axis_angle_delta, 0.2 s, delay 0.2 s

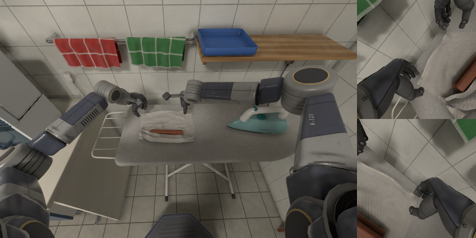R 625 -68 962, 2 0 -100, 100 4 2, 37, tips 15 21 124, 21 73 125, 4 74 125, -12 74 122, -28 76 109. L 618 153 961, 0 0 -100, -90 44 0, 38, tips 15 -20 124, 21 -74 125, 4 -73 125, -13 -74 122, -28 -76 109. Base. Camera 112 -5 1493, 64 -4 -77, -7 -100 0

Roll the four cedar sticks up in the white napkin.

right position: 1.8 -0.7 -1.0; rotation: -0.08 -0.66 -0.75 0.7; gripper: 3.8; thumb: 0.0 0.0 0.0; index: 0.0 0.1 0.0; middle: 0.0 0.1 0.0; ring: 0.0 0.0 0.0; little: 0.0 0.1 0.0
left position: 1.4 -0.4 -0.6; rotation: 0.01 0.01 1.00 11.3; gripper: 3.8; thumb: 0.0 0.0 0.0; index: 0.0 0.0 0.0; middle: 0.0 0.0 -0.1; ring: 0.0 0.1 0.0; little: 0.0 0.0 0.0
base: 0.0 0.0 0.0
